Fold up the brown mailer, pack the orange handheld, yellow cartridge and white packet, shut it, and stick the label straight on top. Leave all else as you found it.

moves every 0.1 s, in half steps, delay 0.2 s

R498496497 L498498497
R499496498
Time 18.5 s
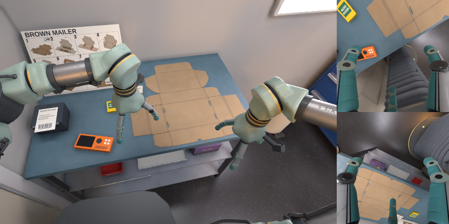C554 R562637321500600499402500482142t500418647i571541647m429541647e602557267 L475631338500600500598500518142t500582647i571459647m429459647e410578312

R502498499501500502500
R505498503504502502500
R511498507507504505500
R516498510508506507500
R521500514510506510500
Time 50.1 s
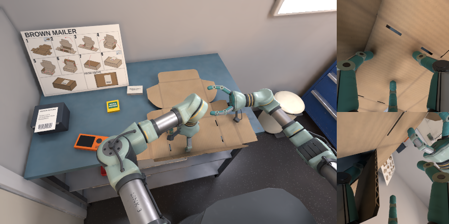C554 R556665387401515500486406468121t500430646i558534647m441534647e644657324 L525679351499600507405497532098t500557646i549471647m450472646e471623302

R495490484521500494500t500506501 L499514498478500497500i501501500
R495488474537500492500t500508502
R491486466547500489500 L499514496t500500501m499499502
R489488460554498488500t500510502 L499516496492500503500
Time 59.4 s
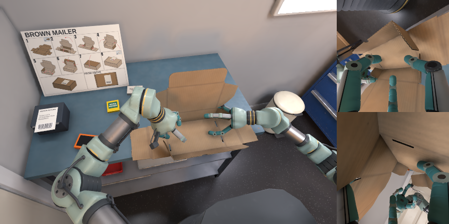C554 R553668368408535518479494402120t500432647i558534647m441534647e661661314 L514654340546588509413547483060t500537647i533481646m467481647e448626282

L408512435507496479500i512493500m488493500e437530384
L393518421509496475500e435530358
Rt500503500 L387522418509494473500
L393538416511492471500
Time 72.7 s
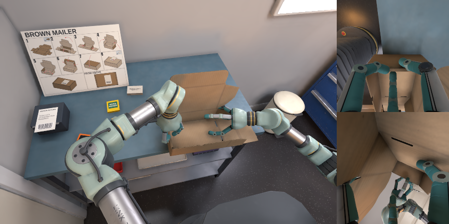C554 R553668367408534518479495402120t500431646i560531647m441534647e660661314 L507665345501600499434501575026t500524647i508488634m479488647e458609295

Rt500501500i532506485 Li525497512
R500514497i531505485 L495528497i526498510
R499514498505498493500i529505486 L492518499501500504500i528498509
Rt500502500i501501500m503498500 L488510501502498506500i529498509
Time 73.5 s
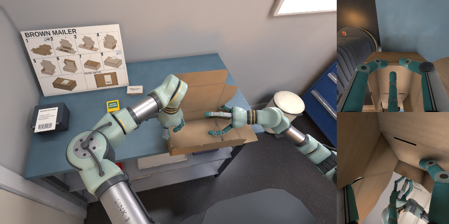C554 R554667368407533518479493403118t500435647i562534646m444532647e660661314 L507662347500600499433500575036t500525647i524487650m478488647e459605296

Rt500491499i506504499m491505499 L501558494i482500495
Rt500490499 L502580496i485500496
Rt500494499 L502588499499500506500
Rt500499499 L500578500499500511500
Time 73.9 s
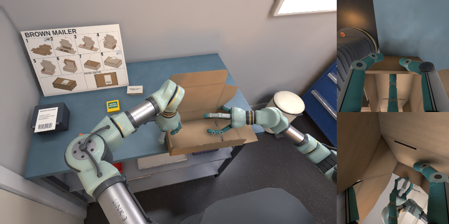C554 R553668368408534518479495402107t500436647i553530648m448530648e661661314 L505668347499600500433499574039t500525647i530487649m478488647e458609295

Rt500502500i503502499 L502550499
Ri504502499
hold
Ri504501499 Lm496498502
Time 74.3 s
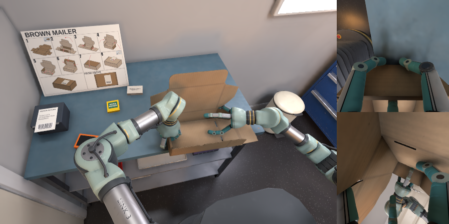C554 R553668368408534518479495402119t500431646i556533647m441534647e661661313 L506680347495600500433497575034t500525647i523487647m480488646e460616296

Ri505501499
Lt500499500i499501500m495497503
Ri506501499 L495514497498500504500t500495500i491505500m504502503
L498516497i490506500m506503503
L498518497496500508500t500495500i495503500
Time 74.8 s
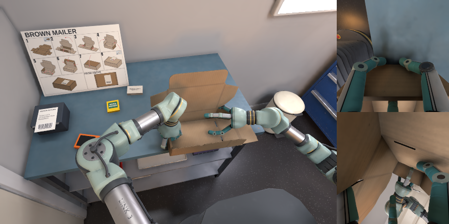C554 R554668368408534518479495402119t500432647i557534647m441534647e661661314 L506680347495600500433497575033t500525647i523487647m481489644e460616296

Ri507502499 L496518495496500511500t500495500i496502499m501501502
L493520495495500514500t500499500m502501502
L495520497497500515500t500498499m497499502
Ri507501498 L496524495497500515500t500491495i486507493m506504497
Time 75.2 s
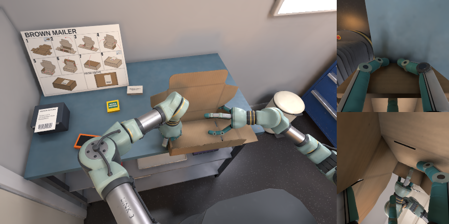C554 R554668368408534518479495402119t500432647i557534647m441534647e661661314 L507680347493600499434496575021t500520647i517492648m486492644e462616297

L496528495497500515500t500483491i477512486m514508492
L495532497495500514500t500480489i474514482m518510489
Ri508502498 L495534497495500514500t500480489i475511483m519511489
L495534494494500512500
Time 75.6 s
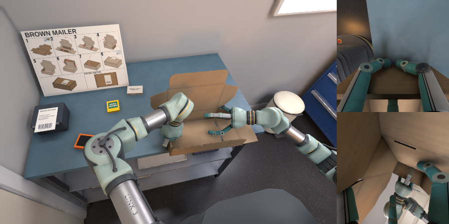C554 R553668368408534518479495402119t500432647i558534647m441534647e661661314 L507681347486599498434492575011t500516645i512497644m490494641e465614300

L497534492
Li480504487
hold
hold
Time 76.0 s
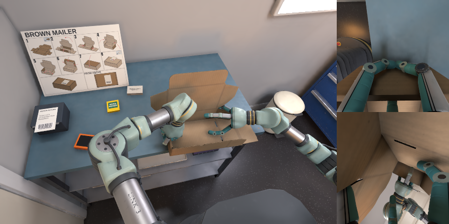C554 R553668368408534518479495402119t500432647i558533646m441534647e660661314 L506682348481598498435489575006t500513644i507503641m491493639e467614301

R514492505494504499500t500505500i498499500m503498500 L497530492
R536482510489508499500t500512500i490494500m509495500 L497524492
R573474519489508499500i489494500m509495500 L497520492
R604472523490506497500t500508500i489494500m509495500 L498516491
R618474522482510494500t500504500i489494500m510495500
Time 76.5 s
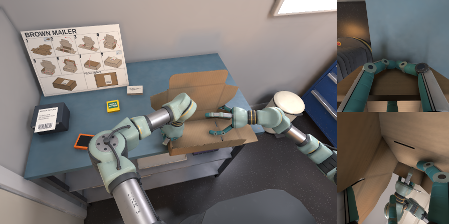C554 R554668368408535518478493403116t500435647i558533646m443533647e662660313 L506682348482598498435489575006t500513644i507503641m491492639e467614301

R614478515470518485500t500504500i489494500m510495500
R589480507457524478500t500505500i489494500m510494500
R565482502449530474500t500507500i491495500m510494500
R544484498445532472500t500508500i496498500m504497500
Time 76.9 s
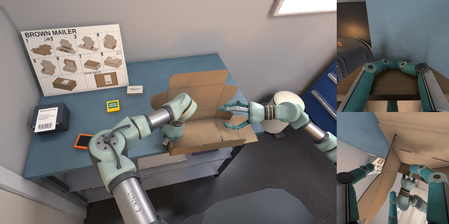C554 R571664372410538520472486405089t500445647i544525646m454526647e674653311 L506682347481598498435489575006t500513644i507503641m491493639e466613301

R534486498444534470500t500511500i497498500m505497500
R528488496444534470500t500502500i496498500m504498499
R522490496444532470500t500509498i485492496m515491496
R519490495449530474500t500502500i499500500m502499500
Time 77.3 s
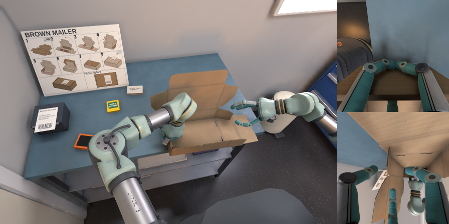C554 R583662372422559520451463421068t500455647i535520647m464521647e679643314 L506682347481598498435489575006t500513644i507503641m491493639e466613301

R516492498455526475500t500511498i492495497m509495497
R514492499459524476500t500501501i507504502m494503502
R514494502460522478500m495503501
R512496503461524480500
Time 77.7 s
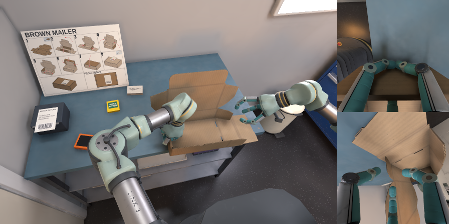C554 R587661372434574513434452442053t500461646i527516645m472516646e676634320 L506682347481598498435489575006t500513644i507503641m491493639e466613301

R513498507461524480500
R511502517461524480500
R506510531464522480500
R492526555473514485500
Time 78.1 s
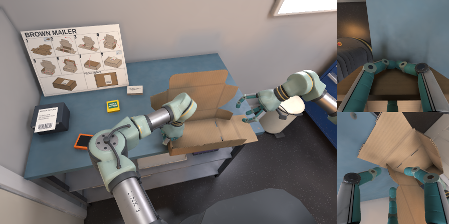C554 R590661372446584502420450466059t500462647i532519647m467519646e672629325 L506682347481598498435489575006t500513644i507503641m491493639e466613301

R477542568485508491500
R458556550
R449560512
R458546459
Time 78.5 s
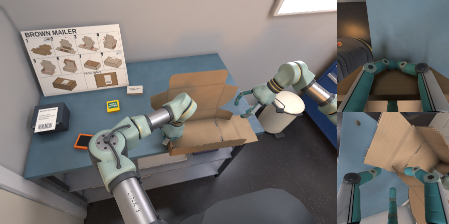C554 R590665379453588491414453483060t500462647i533519647m467519646e662625331 L506682347481598498435489575006t500513644i507503641m491493639e466613301

R471526418
R470506399
R454498399
R426496416500506500500
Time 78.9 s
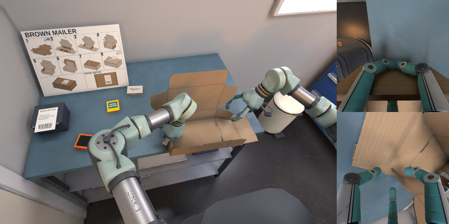C554 R583673377454588491413453483060t500462647i533519647m467519646e658631331 L506682347481598498435489575006t500513644i507503641m491493639e466613301

R405498437500514500500
R394498469498526501500
R397494495498532501500
R415476511498532501500m501502500
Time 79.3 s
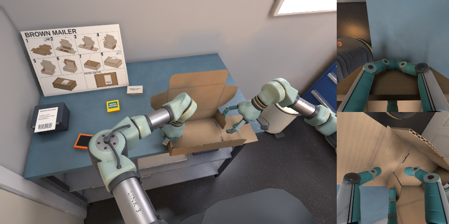C554 R574673362454589493413454486060t500462647i533519647m466518646e658635330 L506682347481598498435489575006t500513644i507503641m491493639e466613301

R441450513500526500500
R483418501
R520400484501502502500m500502501
R566422464500490500500
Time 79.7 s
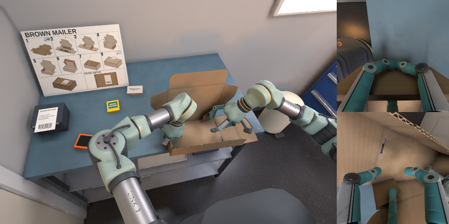C554 R560672362453588500412453500059t500462647i533519647m468518646e647636333 L506682347481598498435489575006t500513644i507503641m491493639e467613301

R599460448500482500500m499500500
R623492439500478500500
R630506436500476500500
R629510435500476500500m500499500
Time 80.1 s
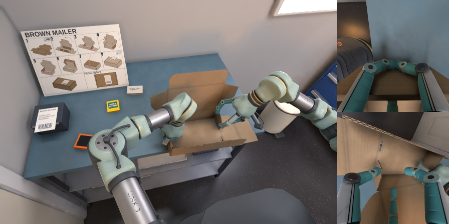C554 R566657358453588500412453500060t500462647i533519647m468520647e655629333 L506682347481598498435489575006t500513644i507503641m491493639e467613301

R620518436499476498500
R581546454499480498500
R536574477
R491580515
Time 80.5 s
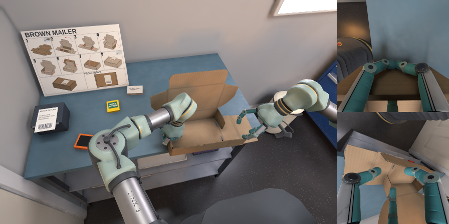C554 R588659348453588495413453488060t500462647i533519647m467519647e675629322 L506682347481598498435489575006t500513644i507503641m491493639e466613301

R469566547
R452538575
R441518587
R422502579
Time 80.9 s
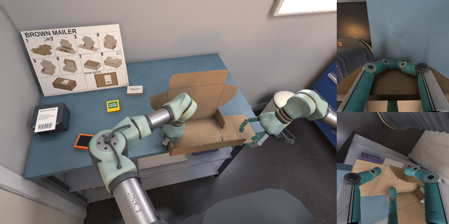C554 R591671347454588491413453483060t500462647i533519647m467519647e677634319 L506682347481598498435489575006t500513644i507503641m491493639e466613301

R406496558
R394494524
R391496491i498501500
R404496458
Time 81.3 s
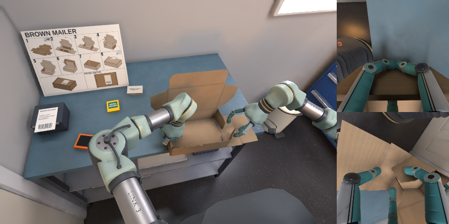C554 R580673361454588491413453483061t500462647i534518647m467519647e663635327 L506682347481598498435489575006t500513644i507503641m491493639e466613301

R423490441
R454454455i499502500m500501500
R481414479500500500500
R498398501i501502500
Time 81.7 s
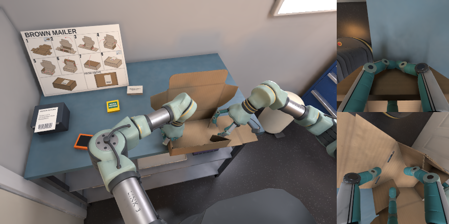C554 R564673357454588491413453483059t500462647i532518647m467518647e652637332 L506682347481598498435489575006t500513644i507503641m491493639e466613301

R503412508
R502446506i501500500
R500472503i501499500
R500490500
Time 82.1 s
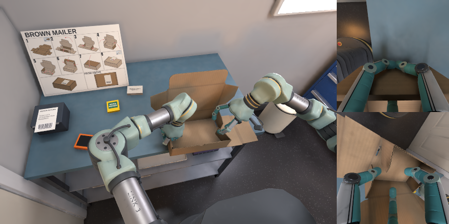C554 R562659355454588492413453483060t500462647i532520647m467519647e650629335 L506682347481598498435489575006t500513644i507503641m491493639e467613301

hold
hold
hold
hold
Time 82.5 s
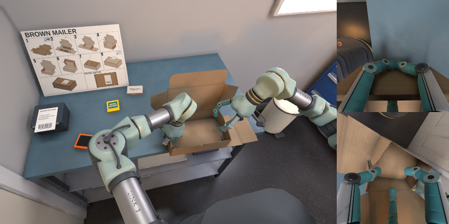C554 R562656355454588491413453483060t500462647i533519647m467519647e649627336 L506682347481598498435489575006t500513644i507503641m491493639e467613301

R500500500
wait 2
R519502492500500503500t500492500i507504500m493504500
R543502484499500508500t500484500i514508500m486508500
R581506470500502516500t500484500i514508500m486508500
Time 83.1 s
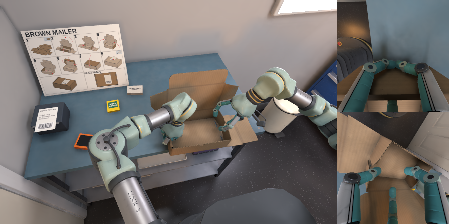C554 R562656355454588491413453483060t500462647i533519647m467519647e650627335 L506682347481598498435489575006t500513644i507503641m491493639e467613301

R610508459499504521500
R629512450498504524500
R635516448498504527500
R629530450499506531500
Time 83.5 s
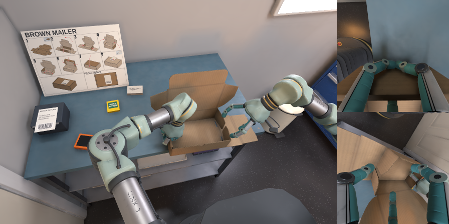C554 R572657352448585492417447484091t500446647i546527647m454527647e662631329 L506682347481598498435489575006t500513644i507503641m491493639e467613301

R623550452500508536500
R614570454500510538500e629500343
R608584456500512543500e615462352
R598596459502514542500
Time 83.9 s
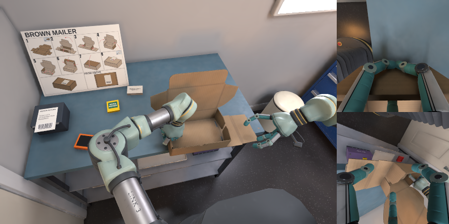C554 R596663343431572494429431488094t500445647i547528647m453527647e687637308 L506682347481598498435489575006t500513644i507503641m491493639e466613301

R585606466502516539500
R560616473502514534500
R534622481501512530500e498568446
R505614493501510524500
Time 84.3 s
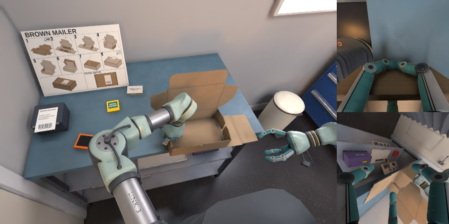C554 R612678336416554500446416492094t500445647i547528647m453527647e704631285 L506682347481598498435489575006t500513644i507503641m491493639e466613301

R486596508502508519500
R468560530
R456528547
R458486543
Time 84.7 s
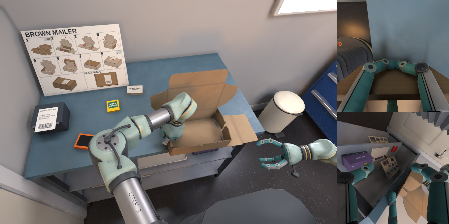C554 R614696336409542506458409494094t500445647i547528647m453527647e702643278 L506682347481598498435489575006t500513644i507503641m491493639e466613301

R468454527502500499500
R475428510506498498500
R474414500510496497500
R461404495518492494500m499501500
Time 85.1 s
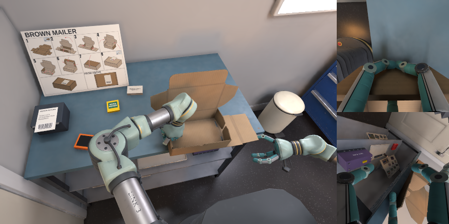C554 R608696342409541506459409494094t500445647i547528647m453527647e697650283 L506682347481598498435489575006t500513644i507503641m491493639e467613301

R448400492524490489500
R431404493536488484500
R418414496546490481500
R410436499555496482500
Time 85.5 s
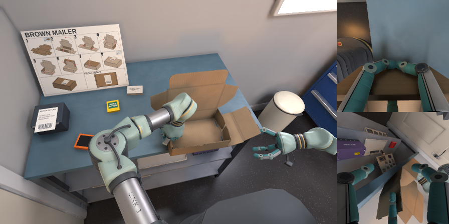C554 R601679342410544507455412482094t500445647i547528647m452527647e699643286 L506682347481598498435489575006t500513644i507503641m491493639e466613301

R408454503560502486500
R414468504556506487500m500503500e459540535
R420474504547512486500e448552538
R426478510535516480500e435550551
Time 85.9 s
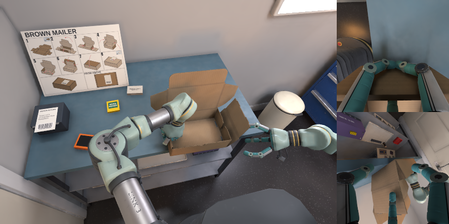C554 R587670343415549519448427456094t500445647i547528647m452527647e697640293 L506682347481598498435489575006t500513644i507503641m491493639e467613301

R430480521524516469500e416532581
R436480535514514456500e398506610
R447480536504510444500e386468630
R459486532495506435500m499503500e384436634
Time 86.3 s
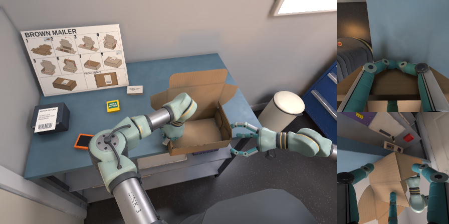C554 R575667345424554535436444448094t500445647i547528647m453527647e687648301 L506682347481598498435489575006t500513644i507503641m491493639e467613301

R470490523489502430500
R478494517483500430500
R481496512480500429500m500501500
R483498508478500433500
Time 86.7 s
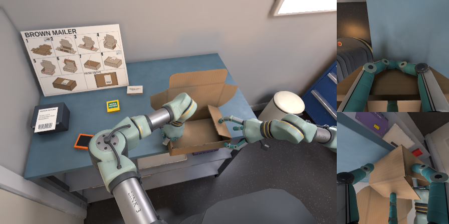C554 R569665350448578535419468451096t500445647i548528647m451529646e669641322 L506682347481598498435489575006t500513644i507503641m491493639e467613301

R487500505481500444500m500499500
R491502505485500455500
hold
R500500503495500487500i497499500m500499501
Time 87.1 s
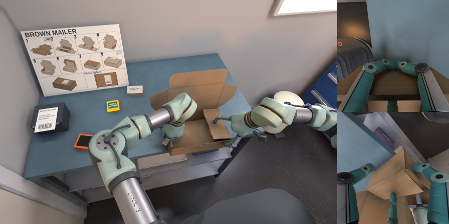C554 R567665351475593527412490453097t500445647i550528647m451529646e650625336 L506682347481598498435489575006t500513644i507503641m491493639e467613301

R501500502
Ri497498500m500498501
Ri496498500m501498500
Ri496497500m501497500
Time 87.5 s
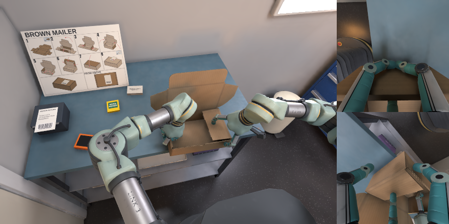C554 R567665351486596523412498453097t500445647i550529647m451529647e644620338 L506682347481598498435489575006t500513644i507503641m491493639e467613301

hold
Ri496497500
Rm502498500
R500502500499498496500t500504500i499499500m505497500
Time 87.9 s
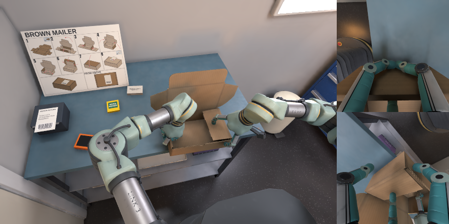C554 R567665351486596523412498453097t500445647i549529646m451528647e644620338 L506682347481598498435489575006t500513644i507503641m491493639e467613301

R498506501495494487500t500511500i500499500m511494500
R499510498489486476500i500499500
R505514496486470473500t500510500m511495500
R511516494486454473500t500511500m511495500
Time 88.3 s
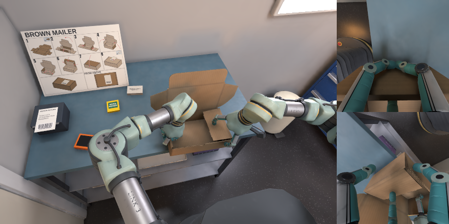C554 R567666351489597521413500451089t500452647i550529646m455525647e643620339 L506682347481598498435489575006t500513644i507503641m491493639e467613301

R519518492486436475500t500512500m511495500
R522520498487424480500t500512500m511495500
R517520512486418485500t500513499m511495499
R510522525485424491500t500513499m500502499
